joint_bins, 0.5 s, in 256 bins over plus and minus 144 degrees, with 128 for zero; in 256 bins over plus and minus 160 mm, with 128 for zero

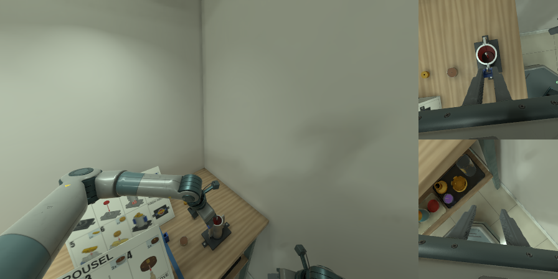R joints 16 59 -59 132 -153 69 76, 407 -259 782, 34 16 -93, -11 -97 -21, 56. L joints 76 30 -91 120 -116 77 44, 528 30 952, 20 -22 -96, -75 -67 0, 20. Torso joints 791. Base. Camera 146 4 1546, 89 5 -45, 6 -100 0

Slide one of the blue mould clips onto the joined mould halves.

128 128 128 128 128 128 128 111 125 128 125 126 124 125 128 0 128 128 128 128
